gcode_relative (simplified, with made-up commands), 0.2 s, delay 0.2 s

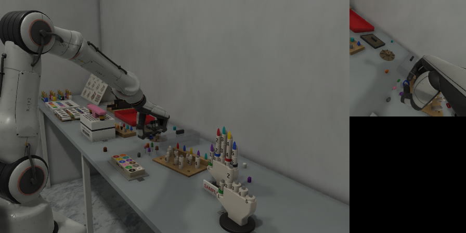R 660 16 84, 9 7 -99, 96 -28 6, 6, tips 24 47 155, 25 85 156, 9 63 94, -14 59 84, -31 58 76. Base. Camera -328 -705 508, 82 50 -26, 53 -85 2

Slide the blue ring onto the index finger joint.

G91 G1 X-24.9 Y-49.2 Z14.5 A0.0 B0.0 C0.0 S2.6
